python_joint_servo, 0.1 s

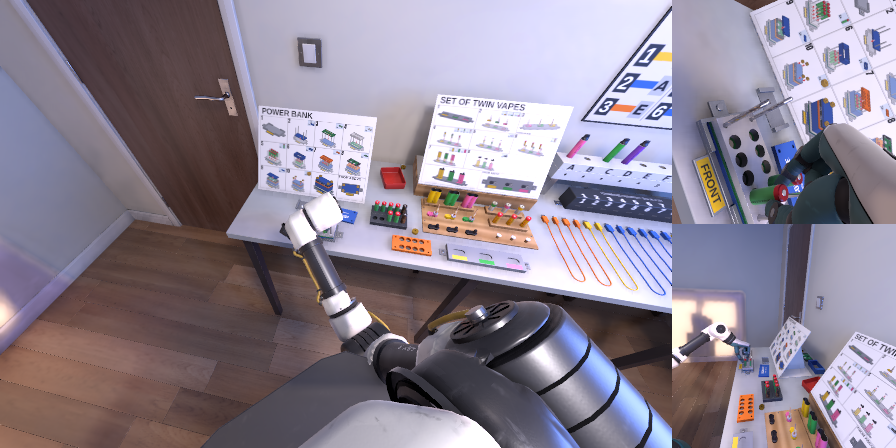R joints 17 -1 101 -22 -77 4, 518 -295 64, 0 -28 -96, 98 -20 6, 3, tips 16 35 124, 16 60 125, 7 45 63, -10 43 56, -22 42 51. Torso joints 348. Base. Head -32 47. Camera 76 -45 646, 55 -36 -75, -53 -85 2
arm.servo_j([0.297, -0.025, 1.755, -0.389, -1.345, 0.066])
arm.gripper.move(0.003)
arm.move_thumb(0.016, 0.035, 0.124)
arm.move_index(0.016, 0.060, 0.125)
arm.move_middle(0.007, 0.045, 0.063)
arm.move_ring(-0.010, 0.043, 0.056)
arm.move_little(-0.022, 0.042, 0.051)
torso.move(0.348)
base.move(0.000, 0.000, 0.000)
head.move(-0.560, 0.820)

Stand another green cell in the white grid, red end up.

arm.servo_j([0.297, -0.025, 1.754, -0.388, -1.344, 0.066])
arm.gripper.move(0.000)
arm.move_thumb(0.016, 0.036, 0.124)
arm.move_index(0.016, 0.059, 0.125)
arm.move_ring(-0.010, 0.043, 0.055)
head.move(-0.559, 0.821)
